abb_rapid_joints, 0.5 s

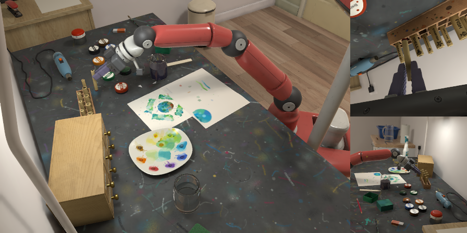R joints -4 39 40 47 -34 44 20, 781 284 874, 76 34 -55, -33 94 12, 10. Torso joints 195. Camera 301 1046 1503, 18 -69 -71, -97 -22 -3
MoveAbsJ [-3.7,39.1,39.6,47.2,-33.5,43.8,19.7], vmax, fine, tool0;
g_MoveTo 10.4;
Set_torso [195.2];

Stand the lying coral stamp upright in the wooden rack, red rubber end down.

MoveAbsJ [-3.9,42.4,41.1,45.8,-35.9,37.1,10.3], vmax, fine, tool0;
g_MoveTo 0.5;
